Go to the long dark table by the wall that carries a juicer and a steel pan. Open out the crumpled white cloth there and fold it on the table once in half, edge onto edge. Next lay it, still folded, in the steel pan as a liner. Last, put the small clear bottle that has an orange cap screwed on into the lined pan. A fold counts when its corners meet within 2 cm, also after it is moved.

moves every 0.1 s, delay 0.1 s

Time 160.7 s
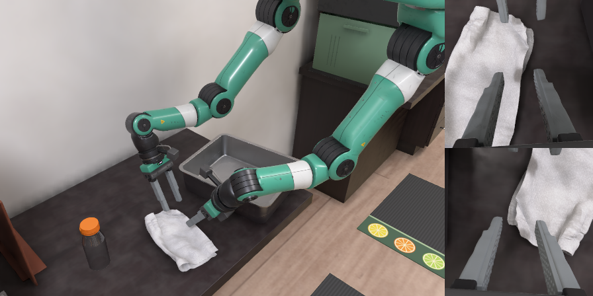C534 R467689452531592476437500422041e497630500 L483687434454581536562501579034e566633436

R510508491504509501500 L513515473493510491497
R508511493503507500497 L511515480494507493500
R505513496502505500500 L507515487496504496497
R503514498501503500497 L504514493
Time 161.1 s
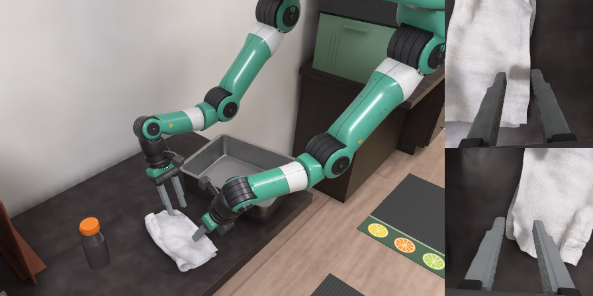C534 R470691449528593477430503429035e500631499 L487692426465587534570500571028e561628431

R501513499501501500500 L501511497499501499497
R500511500500500500497 L500509499
L500505500500500500497
L500503500
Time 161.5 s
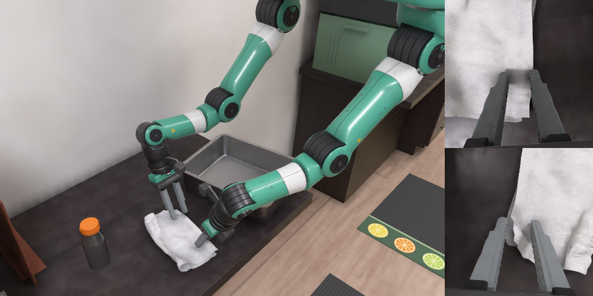C534 R470695449527593477429504430029e500631499 L488695425467588534571500570022e560626430

R500501500500500500497 L500502500500500500497
hold
L500502500500500499497
hold
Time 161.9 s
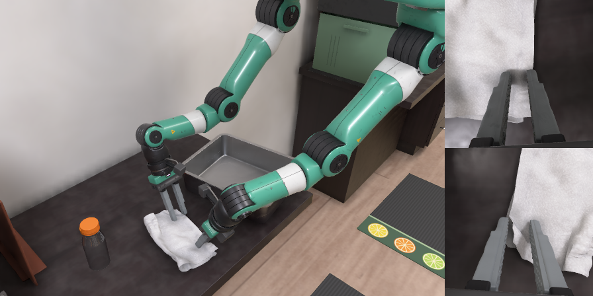C534 R470695448527593477429504430026e500631499 L488695425467588534571500570019e560626430

L501502501499500500497
hold
L501502501500500500497
hold
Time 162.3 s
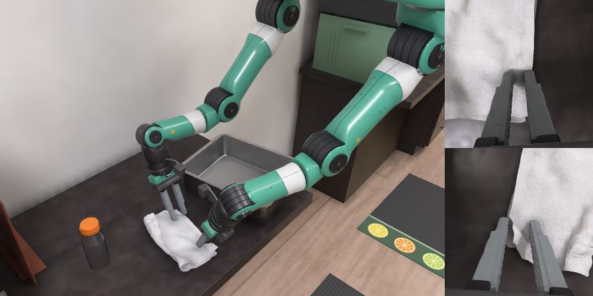C534 R470695448527593477429504430026e500631499 L487695425467588533571501570011e560626431

L501502500500500500497
hold
L501502501500500500497
R500500500500500500497
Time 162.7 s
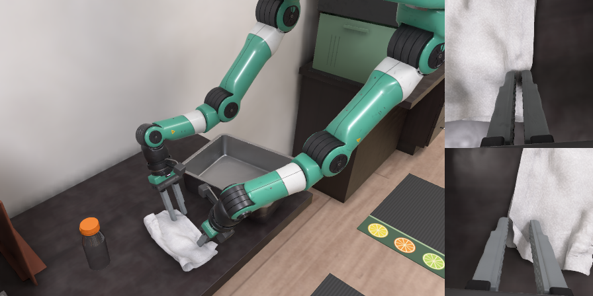C534 R470695448527593477429504430026e500631499 L487695425466588534571500570007e560626430

R499500500 L501502501500500499500
R498500499
R497500498500500500497
R497500497
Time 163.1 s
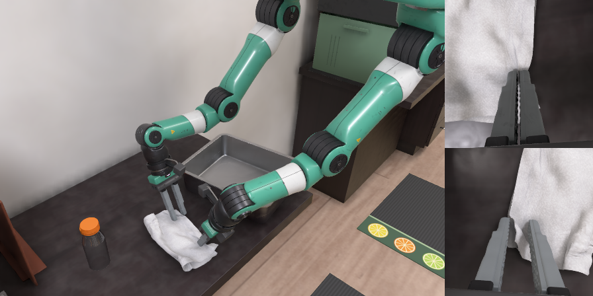C534 R470695448527593477429504430020e499630498 L487695425467588534571500570002e560626430

R497500497500500500497
R497500497
R497499497500500500497
R497499497
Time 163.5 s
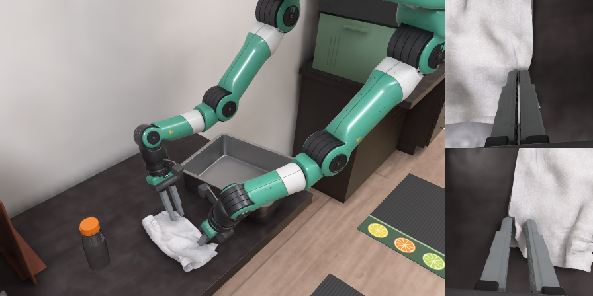C534 R469695447527593477429504430014e498629497 L487695425467588533571500570002e560626430

R498499498500500500497
hold
R500500500500500500497
hold
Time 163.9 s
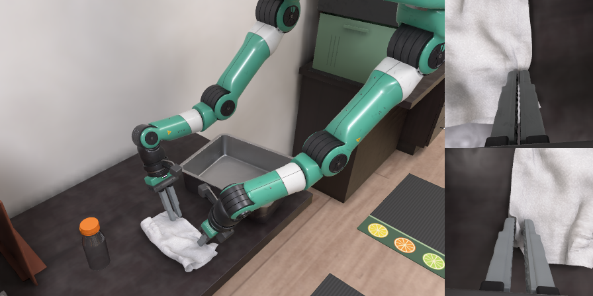C534 R468695447528593477429504430011e498628497 L487695425467588533571500570002e560626430

R500500500500500500497
hold
hold
hold
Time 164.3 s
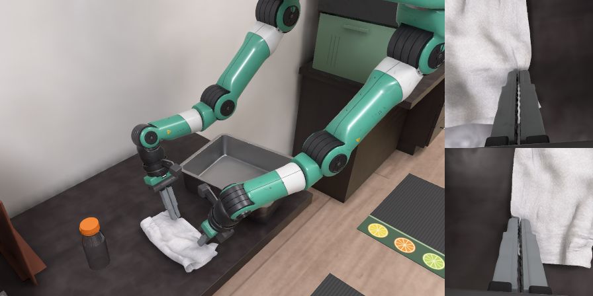C534 R468695446527593477429504430002e497628497 L487695425467588533571500570002e560626430

hold
R501500501500500500509
hold
R500499503500500500509
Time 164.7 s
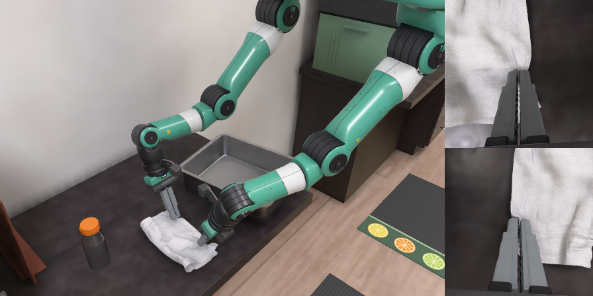C534 R468694447527593477429503430003e498628497 L487695425467588533571500570002e560626430

R498499505
R496498508
R493498510
R492499511
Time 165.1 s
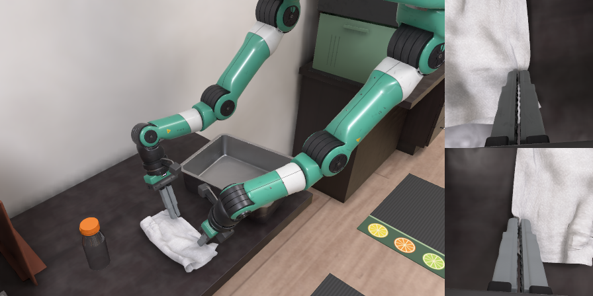C534 R467694448528593477429503430003e497628498 L487695425467588534571500570002e560626430

R490499512
R489499513
R489499513
R489499513
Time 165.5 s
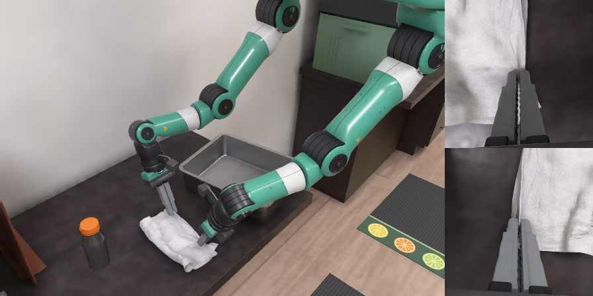C534 R465694451528593477429504430002e496628499 L487695425467588534571500570002e560626430

R489499513
R488498513
R488495514
R487493514
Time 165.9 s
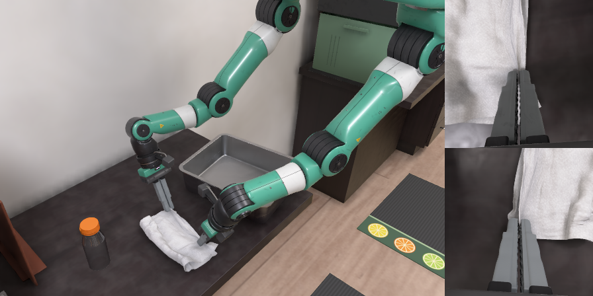C534 R462694454528593476429504430003e494628500 L487695425466588534571500570002e560626430

R488491513
R490491511
R494494507501500500497
R498497503
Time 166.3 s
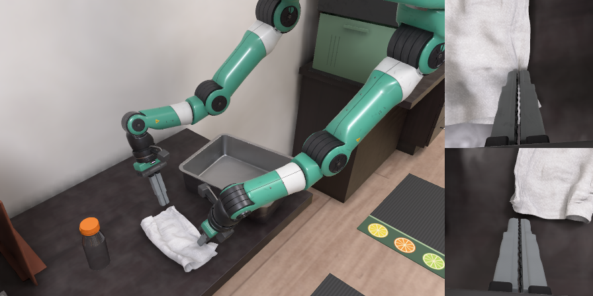C534 R458691459527593477429503430002e492627502 L487695425467588534571500570002e560626430

hold
R501499500500500500500
hold
R501500500
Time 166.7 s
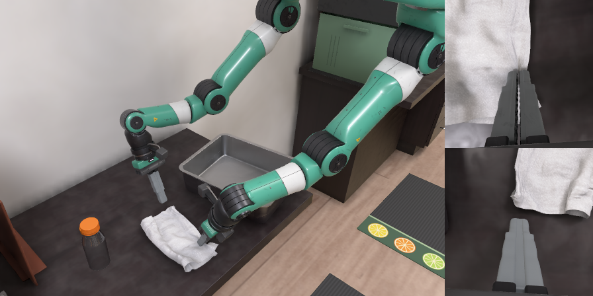C534 R458690459528593477429504430000e492627502 L487695425467588534571500570002e560626430

hold
L501500500500500500500
hold
hold
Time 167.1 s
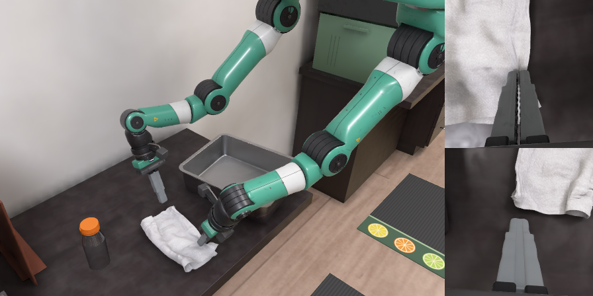C534 R458690459527593477429504430000e492627502 L487695425467588534571500570002e560626430

hold
hold
R502498500499499500510
R504495499499497500525
